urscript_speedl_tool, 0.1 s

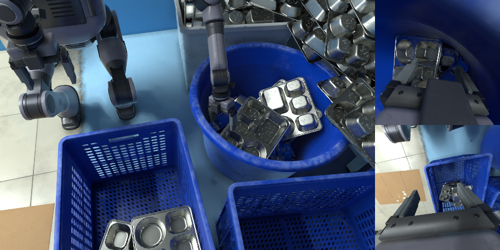R -334 507 487, 0 100 0, 97 0 24, 94. L 174 901 644, 16 94 -30, -70 32 64, 94. Camera 1210, 2 82 57, 100 -3 0

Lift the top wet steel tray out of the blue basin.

speedl(in_tool([0.000, 0.000, 0.000, 0.00, 0.00, 0.00]), a=5) # right
rq_move(0) # right
speedl(in_tool([0.010, 0.004, 0.103, -0.02, 0.20, 0.03]), a=5) # left
rq_move(109) # left
